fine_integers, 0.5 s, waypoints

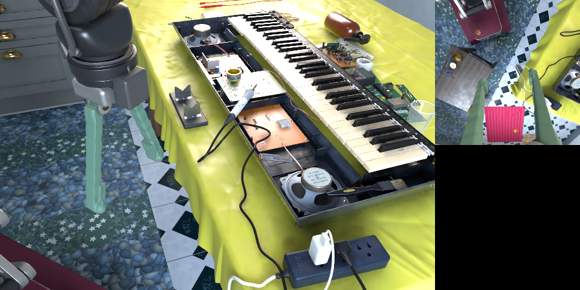R 574 108 227, -2 2 -100, 12 99 2, 96. Camera 839 -168 584, -33 70 -64, 90 44 1
57434,10842,22716,-1940,-31177,-363,9600

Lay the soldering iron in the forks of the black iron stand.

56600,22656,21693,-7017,-29956,-1484,8506
